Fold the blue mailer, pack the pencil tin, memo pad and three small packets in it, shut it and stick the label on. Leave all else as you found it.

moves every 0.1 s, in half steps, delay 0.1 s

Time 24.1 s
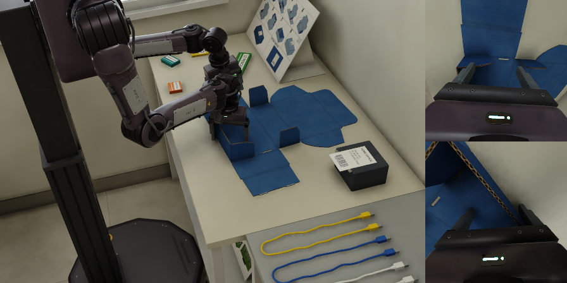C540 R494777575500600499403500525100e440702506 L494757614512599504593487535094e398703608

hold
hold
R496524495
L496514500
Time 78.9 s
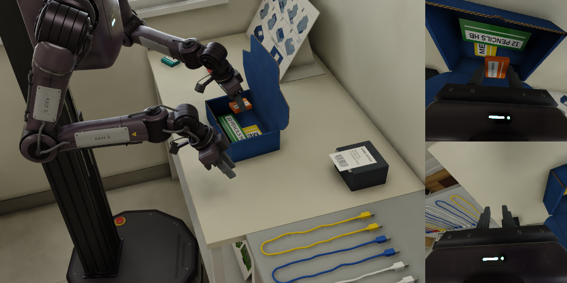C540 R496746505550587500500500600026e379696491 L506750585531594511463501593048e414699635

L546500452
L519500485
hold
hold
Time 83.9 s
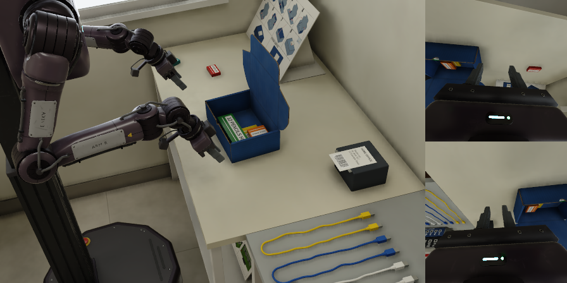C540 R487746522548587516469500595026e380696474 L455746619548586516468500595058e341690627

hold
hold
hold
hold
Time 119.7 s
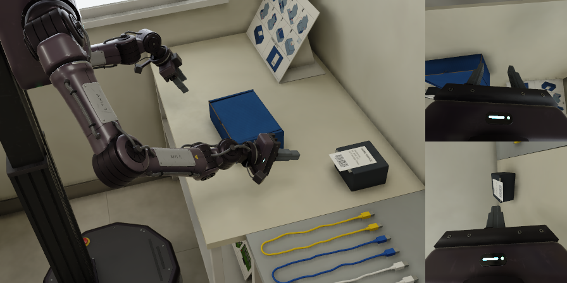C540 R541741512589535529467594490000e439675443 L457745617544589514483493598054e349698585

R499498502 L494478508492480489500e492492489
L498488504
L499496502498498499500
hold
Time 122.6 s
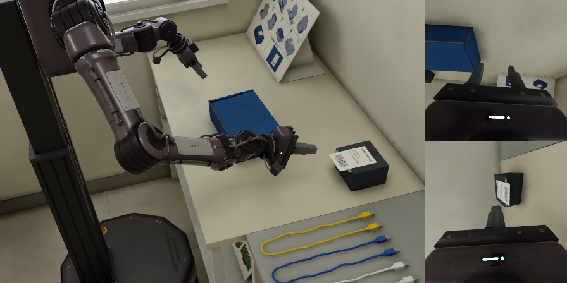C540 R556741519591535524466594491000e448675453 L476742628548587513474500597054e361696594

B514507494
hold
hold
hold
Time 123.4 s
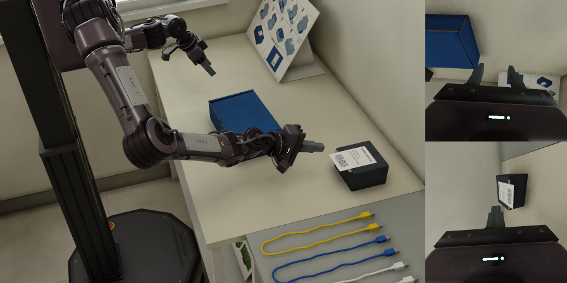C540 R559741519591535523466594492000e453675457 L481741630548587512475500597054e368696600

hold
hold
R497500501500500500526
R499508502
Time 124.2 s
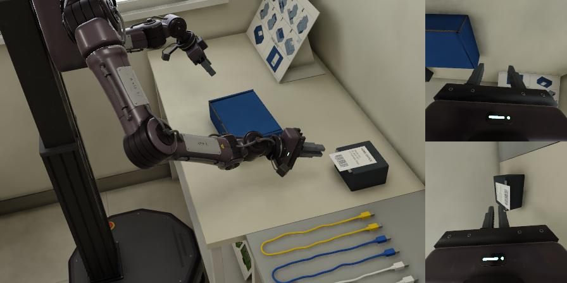C540 R559744519591535523466594492016e452676458 L481741630548587512476500597054e368696600

hold
hold
hold
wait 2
R511524501504500484500
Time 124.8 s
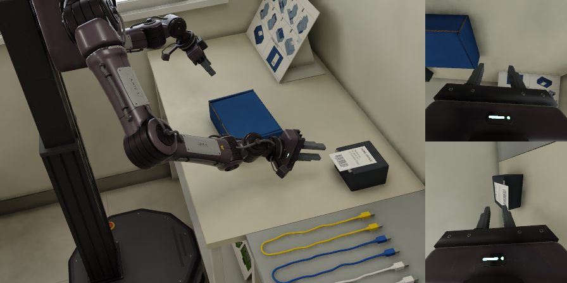C540 R559745519591535523466594492026e452677459 L481741630548587512476500597054e368696600

R523552503507500470500
R528558511507500470500e501574612
R538540514504500480500e511554610
R536526513501500489500e521528588
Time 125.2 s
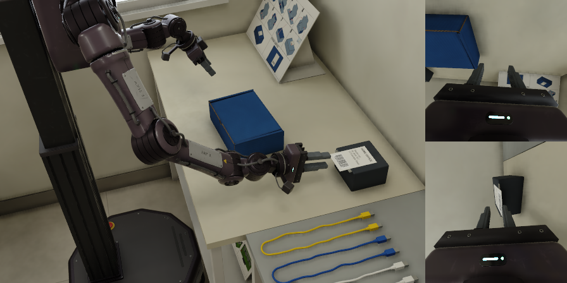C540 R565755520596517524484599496026e453688474 L481741630548587512476500597054e368696600

R531510510
R519502508500502500474
hold
R500498500
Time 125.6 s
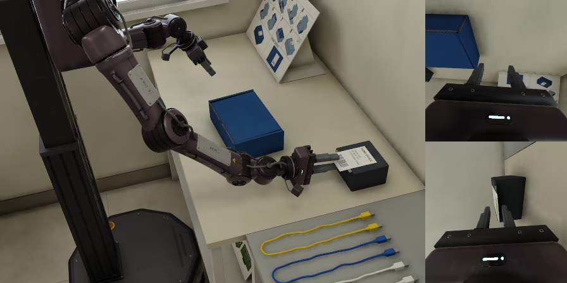C540 R571758522596514524487599497026e457692487 L481741630548587512476500597054e368696600

R498498499
hold
hold
hold
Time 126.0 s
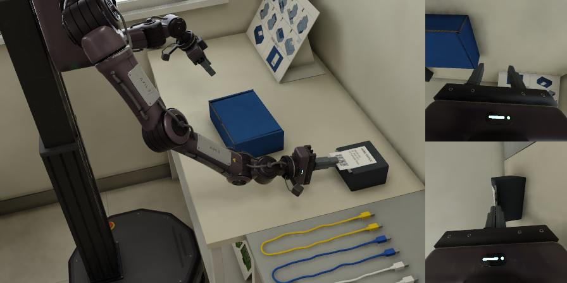C540 R571758522596514524487599497000e457692487 L481741630548587512476500597054e368696600

hold
hold
hold
R491458500 L497500501500500500460
R483420498e490466404 L497500501500500500460
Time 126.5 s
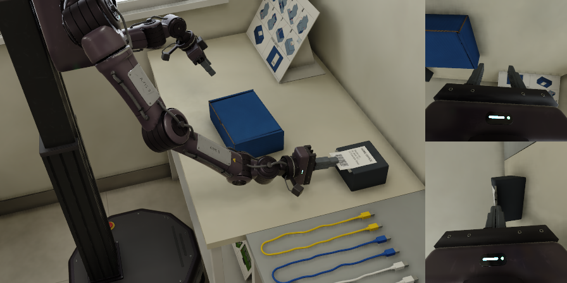C540 R571758522596514524487599497000e457692487 L481741630548587512476500597054e368696600

R480432499 L496498500500500500460e501504512
R488470501 Le496504525
L499498502e495504534
R493488510 L509502496500506500460e504506531
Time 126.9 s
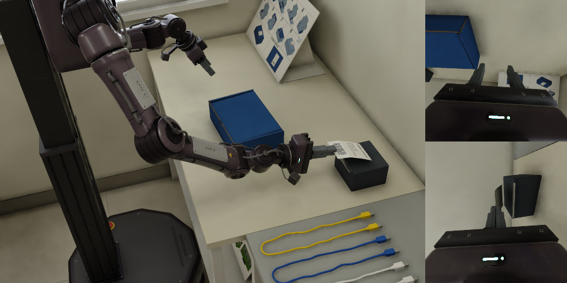C540 R568746521596514523486599497000e455686473 L481741630548587512475500597043e367696603

R474472518 L522504480501514503472
R451470533 L529504468500518504500
R432480550500498500500 L531502464499520506500
R420492564 L532504465499520506500
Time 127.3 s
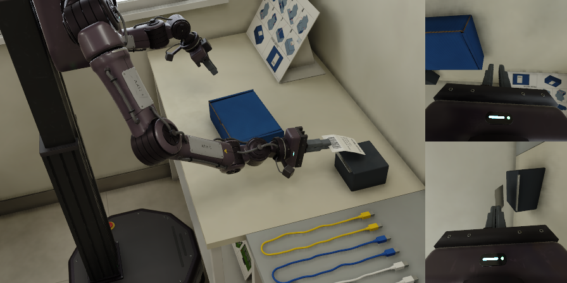C540 R563742525596514524486599497000e453685469 L485742626547588508484499599004e370698609

R413498574501498498500 L534504466500520504500
R410500579501496498500 L531504467500520504500
R409500576 L531504467502522505500
R410500574500496500500 L532504465501522507500
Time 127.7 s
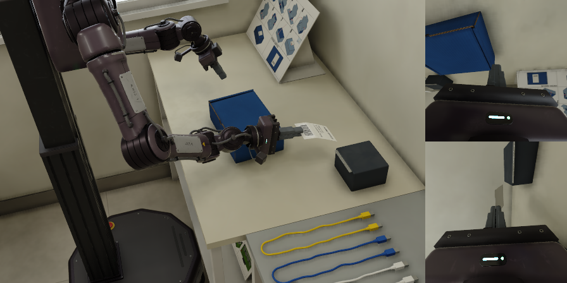C540 R545741540596514526486599497000e446689470 L493743619544590501499499600000e379701609

R410500574e477522531 L532504465499520506500
R410500574501496498500e477524538 L532504465500520504500
R410500574 L532504465500520504500
R409500576498496499500 L532504465500520504500
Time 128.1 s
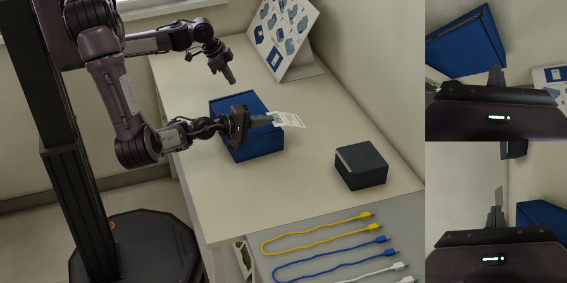C540 R525741557595514528486599496000e440694476 L501744611540592495515498599000e389702609

R409500576498496499500 L532504465500520504500
R421500567 L532504465499520506500
R439500551500498500500 L532502465499520506500
R462500532 L525502475500516504500
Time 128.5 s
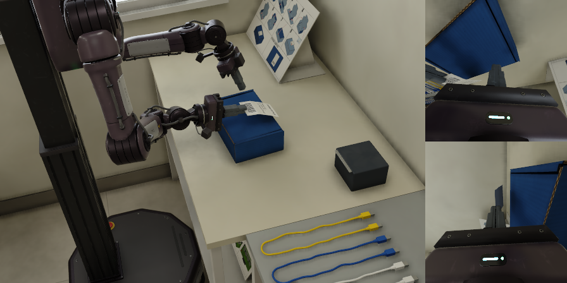C540 R506741572594514530487599495000e432699486 L508745603534593489530500595000e399702607

R484500512 L511500488
hold
hold
R497498501
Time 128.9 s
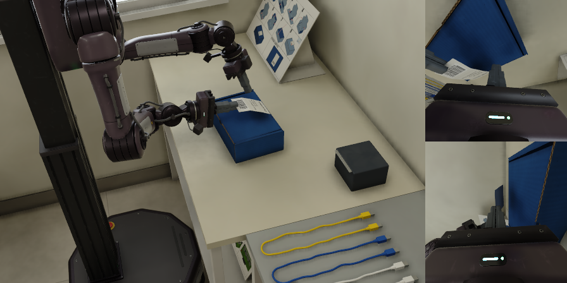C540 R502742577594514531487599495000e430700490 L512746600532594487537500593000e404701606

R494516499500498504500 L505500478
R486546497497500514500 L517502439
R485558494495500518500 L524506422
R487548495494500515500e502500501 L519514431
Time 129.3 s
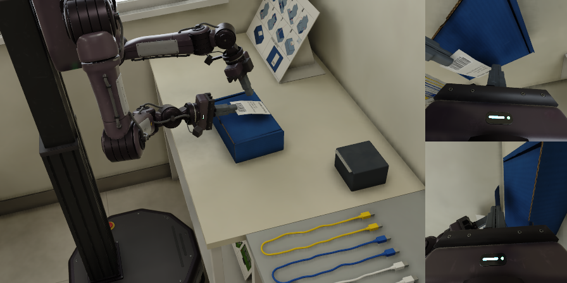C540 R500746576593519531482598494000e429700490 L514746594532594487537500593000e406701606

R491530495496500512500 L513526450e525498509
L508540472e517498514
L501544489
L497530496
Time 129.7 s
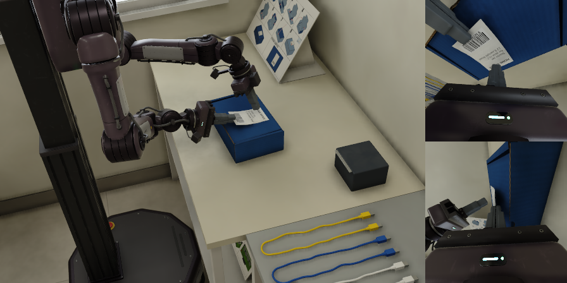C540 R499754575591528530474596492000e429700490 L517752582531594488537500593000e411700608

R497498501500500500512 L497514501
L497504501
L497502501
hold
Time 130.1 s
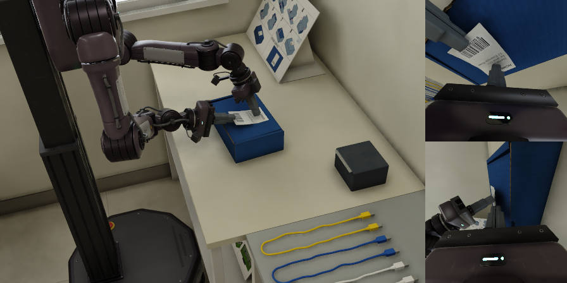C540 R499754575591528530474596492000e429700490 L517756582532594487537500593000e411700608

hold
R497500501
R484496496
R459486487
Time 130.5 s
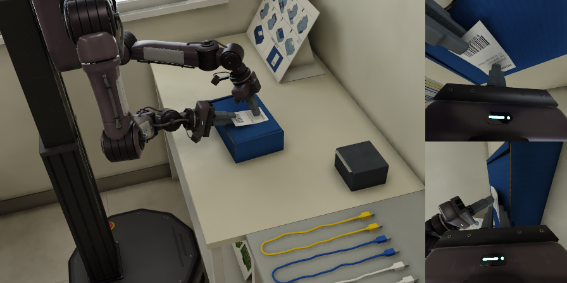C540 R499754576591528530473596492012e429700490 L517756582532594487537500593000e411700608

R447482472
R459482450 L499502502501500498500
R488482430498500504500 L499494502
R522480412497502510500 L498480499
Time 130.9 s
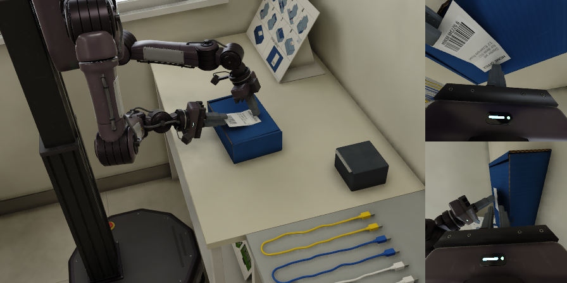C540 R491751570591528530473596492012e426699483 L517756582532594487537500593000e411700608

R544480401495506518533 L480480491
R553478397492506523500e540440408 L449490481
R550478398493506526500e544428410 L424502477
R549478397493508526500e541416415 L416504475
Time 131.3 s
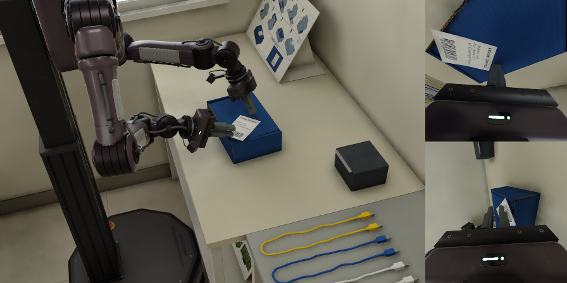C540 R499747549588540526461591489016e431688464 L512754580532594487537500593000e406702609

R542480409493506521500 L435510481
R535484430496504516500 L470524493
R525490457496504512500 L494524499
R511494483 L502512501
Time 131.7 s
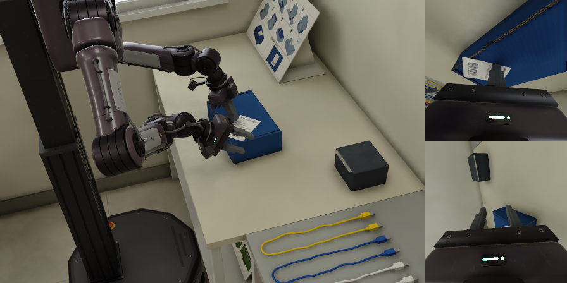C540 R508743529581555520446583487045e438671448 L499757576532594488537500593000e396703613

L499500502
R497500501 L501486503
L520478509
L550484518
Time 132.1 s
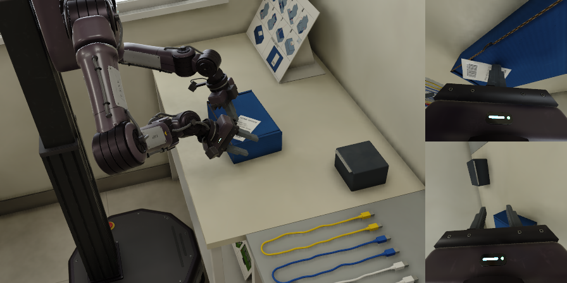C540 R510742526580557519444582487045e439669446 L500756576532594487537500593000e396703613

L551502519
L527520510
L505520503
L496510503
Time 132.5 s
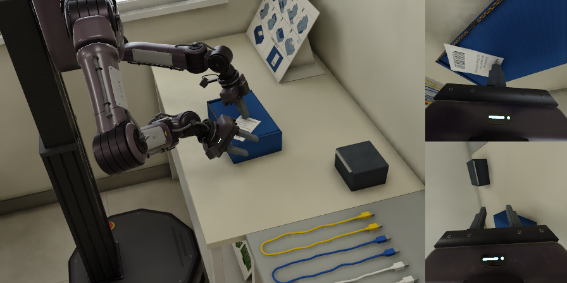C540 R510742526580557519444582487045e439669446 L509757579532594487537500593000e404702610

L494502503
L496486503
L518480509
L549484519
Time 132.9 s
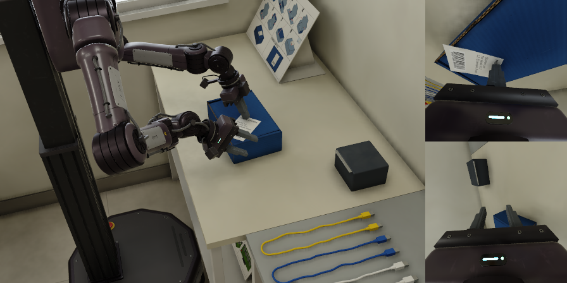C540 R510742526580557519444582487045e439669446 L509756579532594487537500593000e404702610

L551502519
L527520510
L503522504
hold
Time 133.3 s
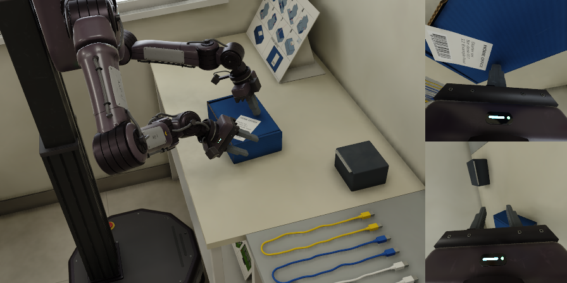C540 R510742526580557519444582487045e439669446 L518757582532594487537500593000e411700608

L493500501
L495486502
L496480503
L497484501
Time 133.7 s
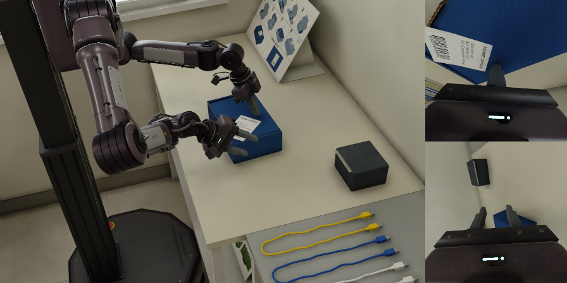C540 R510742526580557519444582487045e439669446 L518756582532594487537500593000e411700608

L496494500
hold
hold
L494468508500498500540
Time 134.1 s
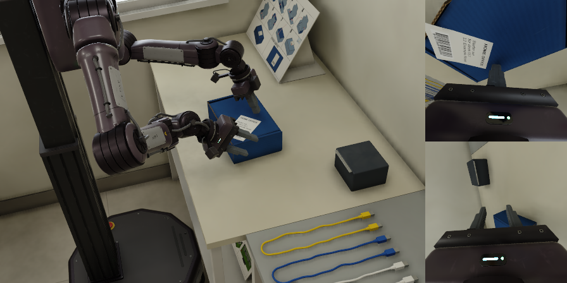C540 R510742526580557519444582487045e439669446 L517754582532594487537500593000e411700608

L487442516500496500540
L475444530499488497540
L462462545499480497540
L445476564499472497540
